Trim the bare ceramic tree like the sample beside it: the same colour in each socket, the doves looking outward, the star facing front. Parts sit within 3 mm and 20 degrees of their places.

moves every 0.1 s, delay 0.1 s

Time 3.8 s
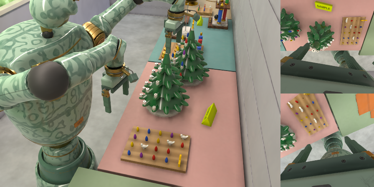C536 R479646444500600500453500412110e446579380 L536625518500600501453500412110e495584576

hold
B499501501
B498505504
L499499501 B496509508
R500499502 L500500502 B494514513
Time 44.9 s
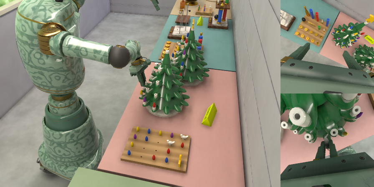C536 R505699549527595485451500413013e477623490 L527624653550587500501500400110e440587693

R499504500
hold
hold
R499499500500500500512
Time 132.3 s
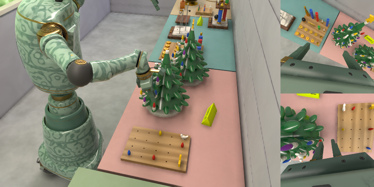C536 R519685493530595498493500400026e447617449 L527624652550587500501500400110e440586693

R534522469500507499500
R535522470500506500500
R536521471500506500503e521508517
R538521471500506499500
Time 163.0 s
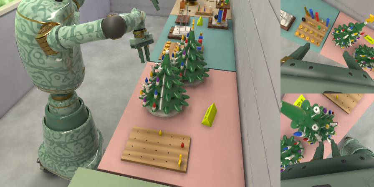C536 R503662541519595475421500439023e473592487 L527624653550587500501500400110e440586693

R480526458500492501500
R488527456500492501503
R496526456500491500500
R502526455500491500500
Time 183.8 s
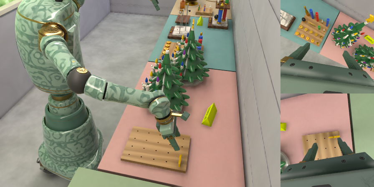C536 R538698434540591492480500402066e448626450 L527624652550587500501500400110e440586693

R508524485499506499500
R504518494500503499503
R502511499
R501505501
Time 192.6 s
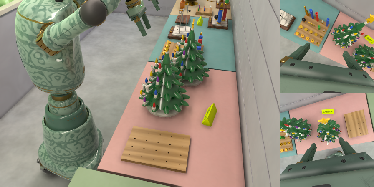C536 R508617541541591490476500403076e459572479 L527624652550587500501500400110e440586693

hold
hold
hold
hold
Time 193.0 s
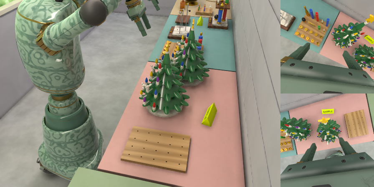C536 R508617541541591490476500403076e459572479 L527624652550587500501500400110e440586693

hold
hold
hold
hold
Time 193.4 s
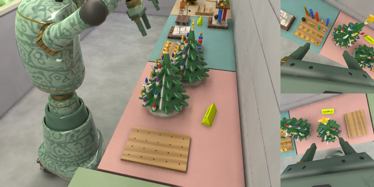C536 R508617541541591490476500403076e459572479 L527624652550587500501500400110e440586693

done
